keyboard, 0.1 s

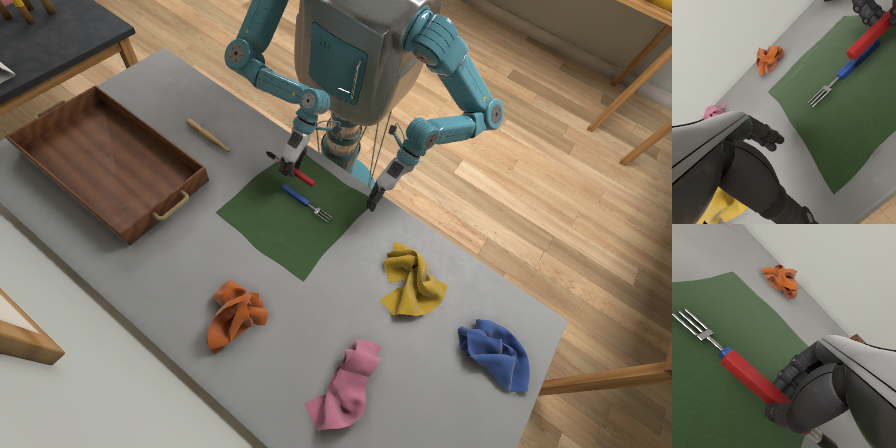R -22 923 684, 0 100 1, -59 1 -81, 13, tips 15 32 124, 22 60 125, 4 60 126. L 247 910 609, 2 100 4, 61 -4 79, 96, tips 15 12 123, 21 -106 124, 4 -106 125. Base. Camera 1792, 10 87 48, 99 -12 0

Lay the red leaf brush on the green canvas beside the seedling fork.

R> d9 f2 s8 x13
